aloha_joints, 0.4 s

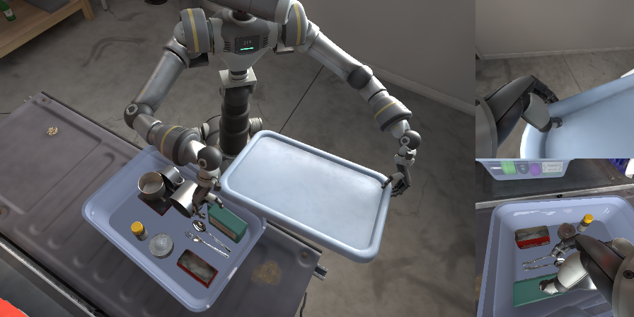R joints 65 45 -64 95 -130 92 -40, 612 -235 216, 38 42 -82, 8 -90 -42, 55, tips 13 6 104, 20 73 105, 5 73 105, -8 33 56, -18 33 50. L joints 53 52 -49 51 -89 49 -134, 662 432 151, 25 -74 -63, -71 -58 40, 26, tips 3 -18 103, 14 -57 105, 1 -57 107, -12 -53 103, -25 -56 92. Torso joints 362. Camera 980 -289 1132, -50 17 -85, 25 97 5
[0.932, 0.902, -0.848, 0.891, -1.548, 0.852, -2.337, 0.33, 0.003, -0.018, 0.103, 0.014, -0.057, 0.105, 0.001, -0.057, 0.107, -0.012, -0.053, 0.103, -0.025, -0.056, 0.092, 1.140, 0.786, -1.111, 1.652, -2.272, 1.611, -0.700, 0.68, 0.013, 0.006, 0.104, 0.020, 0.073, 0.105, 0.005, 0.073, 0.105, -0.008, 0.033, 0.056, -0.018, 0.033, 0.050, 0.362]

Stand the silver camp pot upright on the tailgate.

[0.931, 0.909, -0.858, 0.910, -1.573, 0.836, -2.313, 0.14, 0.016, -0.061, 0.084, 0.017, -0.034, 0.097, 0.004, -0.036, 0.095, -0.010, -0.044, 0.099, -0.023, -0.053, 0.091, 1.159, 0.879, -1.096, 1.609, -2.068, 1.606, -1.068, 0.69, 0.013, 0.006, 0.104, 0.020, 0.073, 0.105, 0.005, 0.073, 0.105, -0.008, 0.033, 0.056, -0.017, 0.032, 0.050, 0.362]
